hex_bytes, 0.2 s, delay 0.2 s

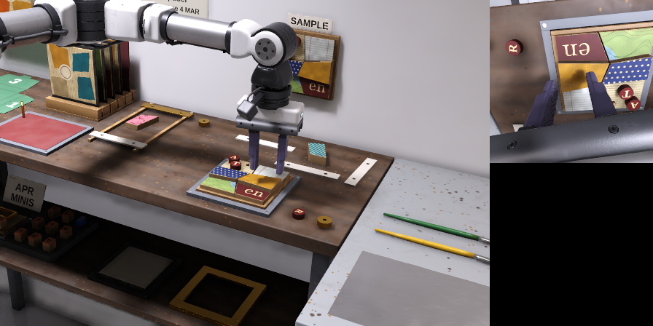R 65 525 1059, 1 100 -1, -96 1 29, 38. Camera 592, 2 44 90, 100 -5 0

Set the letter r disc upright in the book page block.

8C37238B87F47F278EA7B
